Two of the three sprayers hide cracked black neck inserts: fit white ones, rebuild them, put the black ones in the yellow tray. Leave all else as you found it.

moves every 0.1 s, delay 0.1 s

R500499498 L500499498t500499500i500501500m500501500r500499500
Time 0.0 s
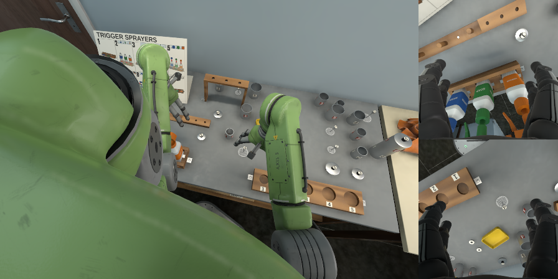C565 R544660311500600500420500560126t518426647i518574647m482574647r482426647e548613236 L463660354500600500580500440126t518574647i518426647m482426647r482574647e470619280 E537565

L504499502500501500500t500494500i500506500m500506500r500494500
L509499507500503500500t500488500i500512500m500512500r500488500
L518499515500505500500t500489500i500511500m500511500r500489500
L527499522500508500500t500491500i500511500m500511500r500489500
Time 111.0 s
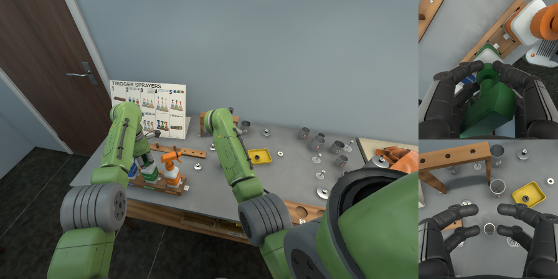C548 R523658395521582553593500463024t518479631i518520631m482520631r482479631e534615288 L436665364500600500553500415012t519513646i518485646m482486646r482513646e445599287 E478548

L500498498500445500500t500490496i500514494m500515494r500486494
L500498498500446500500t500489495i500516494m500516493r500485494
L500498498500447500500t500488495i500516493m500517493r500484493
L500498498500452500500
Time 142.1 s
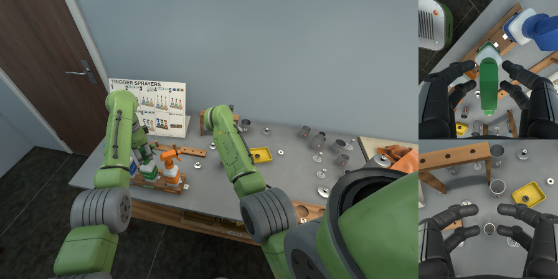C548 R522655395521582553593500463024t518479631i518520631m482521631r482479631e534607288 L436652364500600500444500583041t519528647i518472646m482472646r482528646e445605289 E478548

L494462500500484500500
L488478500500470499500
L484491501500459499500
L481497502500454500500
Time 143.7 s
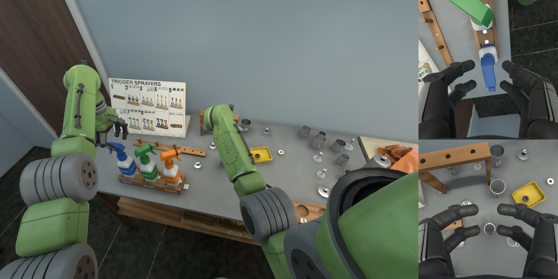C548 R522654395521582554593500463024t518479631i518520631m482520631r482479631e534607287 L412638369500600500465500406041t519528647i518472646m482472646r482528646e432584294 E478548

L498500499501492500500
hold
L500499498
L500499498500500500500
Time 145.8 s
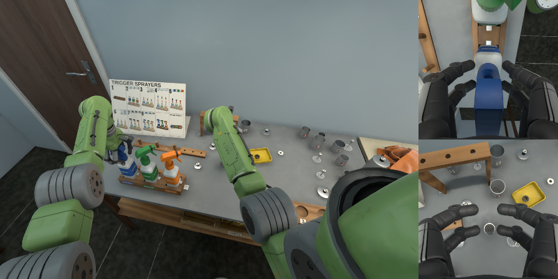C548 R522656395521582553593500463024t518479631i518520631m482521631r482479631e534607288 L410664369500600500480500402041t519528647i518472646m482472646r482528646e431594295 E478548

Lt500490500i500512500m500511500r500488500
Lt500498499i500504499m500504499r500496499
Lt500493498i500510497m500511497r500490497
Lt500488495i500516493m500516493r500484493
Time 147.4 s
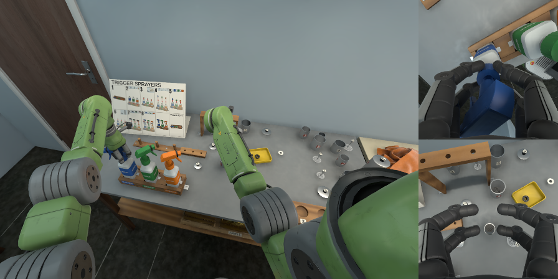C548 R523656395521582553593500463024t518479631i518520631m482521631r482479631e534606287 L410664369500600500582500443011t519514646i518487645m482486646r482514646e431589296 E478548

L501498498500446500500r500484493
L501497497500447501500
L501497497500452501500
L501498498500460500500
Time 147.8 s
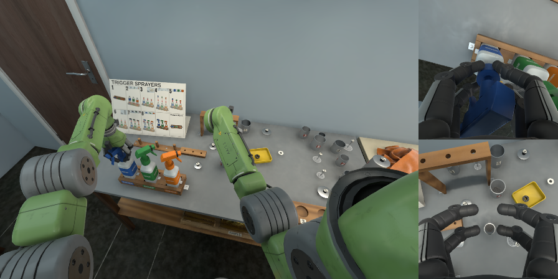C548 R523656395521582553593500463024t518479631i518520631m482521631r482479631e534606287 L410664369500600500599500517010t519513645i518487645m482486646r482514645e431584297 E478548

L501498498501471500500
L501498497501481500500t499494498i500509497m500511496r500490496
L501498497500490500500t499492497i500511496m500513495r500488495
Lt499493497i500509496m500511495r500490496
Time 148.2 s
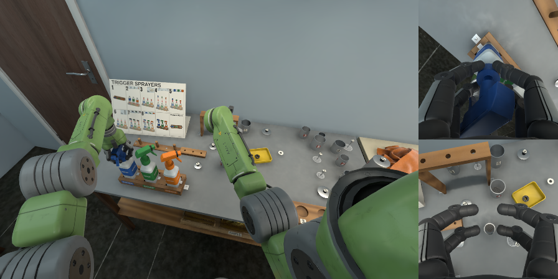C548 R523656395521582553593500463024t518479631i518520631m482521631r482479631e534606287 L410664369500600500582500558011t519513645i518487645m482486646r482514645e431584296 E478548

hold
hold
hold
hold
Lt500497499i500505498m500506498r500495498e500505499
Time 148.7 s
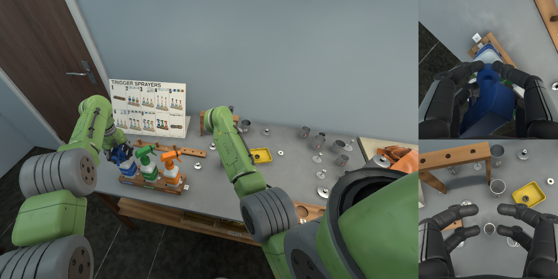C548 R523656395521582553593500463024t518479631i518520631m482520631r482479631e534606287 L410664369500600500580500560011t519514646i518486645m482485645r482514646e431584296 E478548

L501498497500501500500t500499500i500500501m500500501r500499500
Lt500501500i500499500m500499500r500501500
L501498498500502500500t500502500i500499500m500499500r500501500
L501499498500507500500i500498499m500498499r500502499
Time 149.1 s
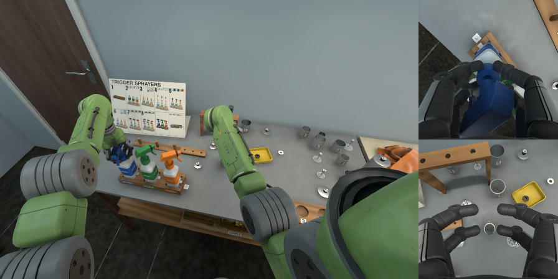C548 R523655395521582553593500463024t518479631i518520631m482521631r482479631e534606287 L410663369500600500580500560014t519515646i518485646m482484646r482515646e431584296 E478548

L501499497500515500500t500503500i500498500m500497500r500503500
L500498497501528500500t500506500i500494500m500494500r500506500
L500499497501540500500i500493501m500494501r500505501
L500500497500548500500t500504501i500495501m500497501r500504501
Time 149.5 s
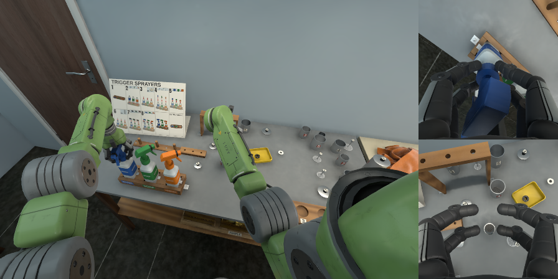C548 R523655395521582553593500463024t518479631i518520631m482521631r482479631e534606287 L410663370500600500591500541021t519518646i518481646m482480646r482519646e431585296 E478548

L500499498500552500500i500498501
L500499498500554500500
L501500497500554500500
L501499498500554500500
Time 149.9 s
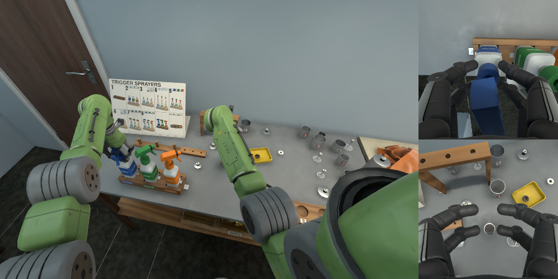C548 R522655395521582553593500463024t518479631i518520631m482521631r482479631e534606287 L410663369500600500595500470030t519522647i518477647m482477647r482522647e431589295 E478548

L501499498500554500500
L500499497500555500500
L500499497500555500500
L500499497500554500500
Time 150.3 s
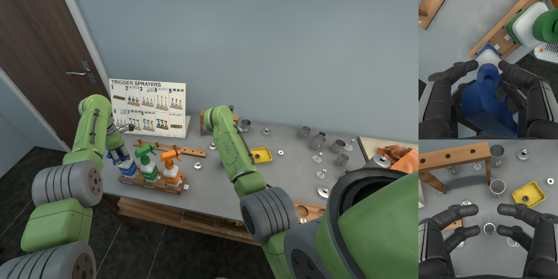C548 R522655395521582553593500463024t518479631i518520631m482520631r482479631e534606287 L410663370500600500547500412030t519522647i518477647m482477647r482522647e431593295 E478548

L501499498500554500500
L501499498500554500500
L500499498500554500500
L500499498500554500500
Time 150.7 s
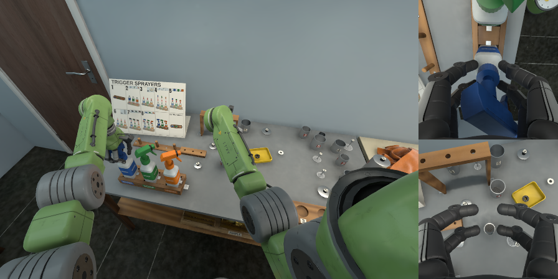C548 R522655395521582553593500463024t518479631i518520631m482521631r482479631e534606287 L410663369500600500481500402030t519522647i518477647m482477647r482522647e431595295 E478548

L500499498500554500500
L501499498500555500500
L501499498500555500500
L501499498500554500500
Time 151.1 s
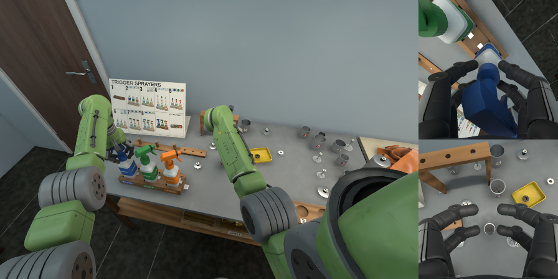C548 R522655395521582553593500463024t518479631i518520631m482521631r482479631e534606287 L410663369500600500413500451030t519522647i518477647m482477647r482522647e431597295 E478548

L500498498500553500500
L500498498500548500500
L500499497500540500500
L501499497500529500500
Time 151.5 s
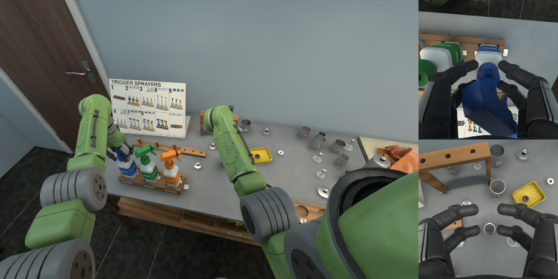C548 R522655395521582553593500463024t518479631i518520631m482520631r482479631e534606287 L410663370500600500403500523030t519522647i518477647m482477647r482522647e431598295 E478548

L501499497500518500500
L501499498500509500500
Le500505500
hold
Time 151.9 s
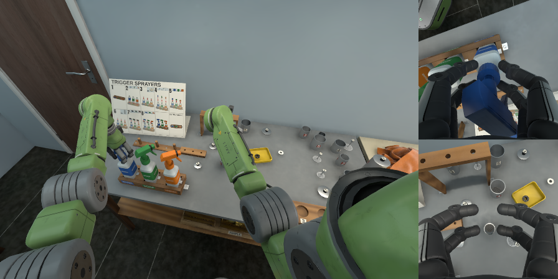C548 R522655395521582553593500463024t518479631i518520631m482521631r482479631e534606287 L410663369500600499414500551030t519522647i518477647m482477647r482522647e431599295 E478548

L500499498
hold
hold
hold
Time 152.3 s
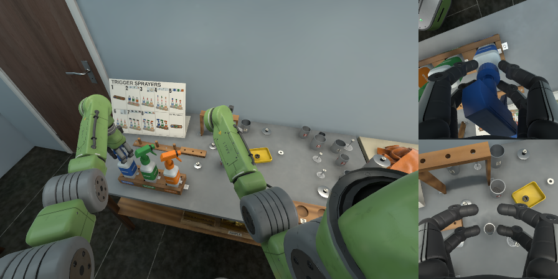C548 R522655395521582553593500463024t518479631i518520631m482521631r482479631e534606287 L410663369500600499414500551030t519522647i518477647m482477647r482522647e431600295 E478548

L501499498501498500500t500494500i500506500m500506500r500495500
L501499498501497500500
Lt500494500i500506500m500506500r500495500
L500498498500499500500t500496500i500505500m500505500r500495500
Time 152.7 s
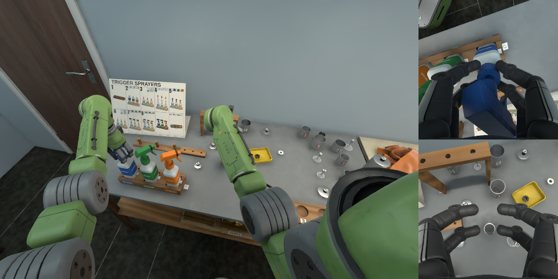C548 R522655395521582553593500463024t518479631i518520631m482521631r482479631e534606287 L410663369500600500413500549020t519517647i518481647m482482647r482519647e431600295 E478548

L500499498500499500500t500496498i500506498m500506498r500495498
L500499498500498500500t499492496i500511495m500511495r500489495
L500499498500493500500t499492496i500512494m500512494r500489495
L500498498500485500500t500492497i500511495
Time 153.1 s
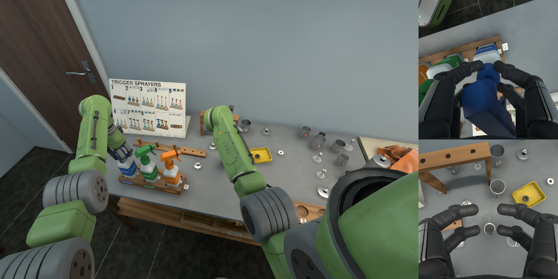C548 R523655395521582553593500463024t518479631i518520631m482520631r482479631e534606287 L410663369500600500412500548014t519515646i518485646m482486646r482515646e431600295 E478548

L500497498500472500500
L500497498500460500500
L500497498500452500500
L501497497500448500500t499492497i500512496m500511496r500489496
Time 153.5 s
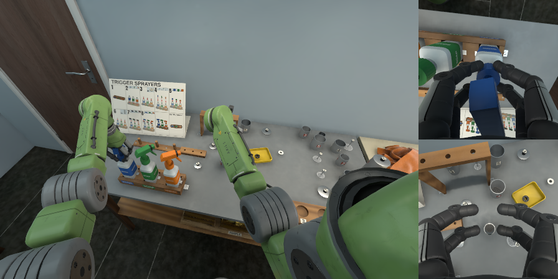C548 R523655395521582553593500463024t518479631i518520631m482521631r482479631e534606287 L410664369500600500401500513013t519514646i518485646m482486645r482514645e431599295 E478548

L501497497501446500500t499490496i500514495m500513495r500487495
L501497498501446500500t500489495i500516493m500515493r500485494
L501497498500446500500t500488495i500516493m500516493
L501497498500446500500
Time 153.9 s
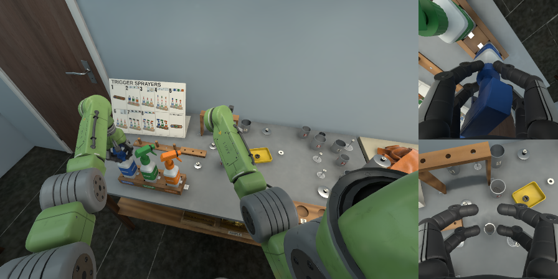C548 R523655395521582553593500463024t518479631i518520631m482520631r482479631e534606287 L410663369500600500425500434012t519514646i518486646m482487645r482514645e432598294 E478548

L501497498500446500500r500485494
L501497497500446500500
L501497497500446500500
L501497498500446500500
